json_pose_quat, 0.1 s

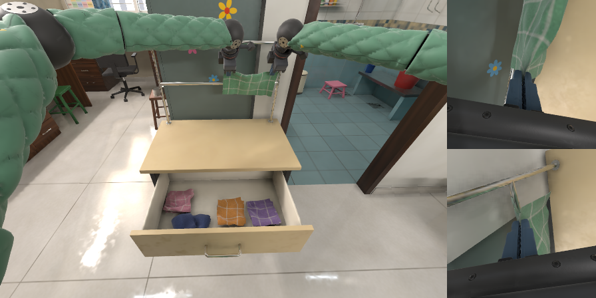R 1008 -223 1105, 63 3 -78, -78 -2 -63, 2. L 1001 -23 1105, 63 2 -78, -78 -3 -63, 2. Base. Head 0 39. Camera 152 -2 1361, 77 0 -64, 0 -100 0
{"right": {"position": [1.008, -0.223, 1.105], "rotation": [0.243, -0.676, 0.656, -0.231], "gripper": 0.002}, "left": {"position": [1.001, -0.023, 1.105], "rotation": [0.237, -0.678, 0.656, -0.232], "gripper": 0.002}, "base": [0.000, 0.000, 0.000], "head": [0.002, 0.680]}

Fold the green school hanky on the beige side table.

{"right": {"position": [0.981, -0.219, 1.114], "rotation": [0.236, -0.679, 0.658, -0.226], "gripper": 0.000}, "left": {"position": [0.975, -0.017, 1.113], "rotation": [0.233, -0.679, 0.659, -0.226], "gripper": 0.005}}
